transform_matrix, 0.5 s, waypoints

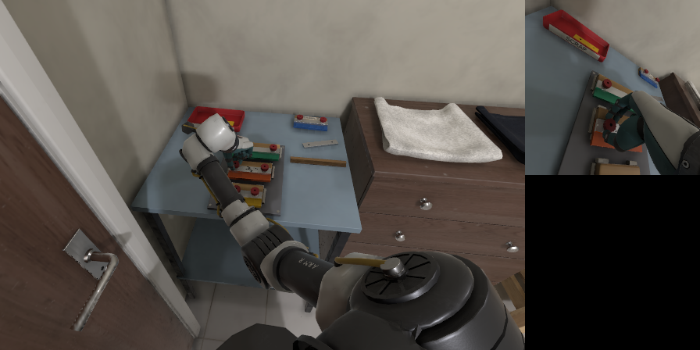R 576 -370 58, 0 0 -100, 48 -88 0, 18, tips 16 29 124, 24 63 125, 6 63 124, -10 40 62, -21 39 56. Base. Head -39 44. Camera 70 -55 611, 53 -45 -72, -63 -77 2
matrix: 0.878 0.479 -0.003 0.576 0.479 -0.878 0.004 -0.370 -0.001 -0.005 -1.000 0.058; gripper: 0.018; thumb: 0.016 0.029 0.124; index: 0.024 0.063 0.125; middle: 0.006 0.063 0.124; ring: -0.010 0.040 0.062; little: -0.021 0.039 0.056
base: 0.000 0.000 0.000
head: -0.688 0.771

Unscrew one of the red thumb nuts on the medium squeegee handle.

matrix: 0.033 0.999 -0.006 0.576 0.999 -0.033 -0.001 -0.371 -0.001 -0.006 -1.000 0.058; gripper: 0.003; thumb: 0.016 0.047 0.118; index: 0.022 0.053 0.122; middle: 0.005 0.056 0.121; ring: -0.010 0.041 0.057; little: -0.021 0.040 0.052
head: -0.686 0.772
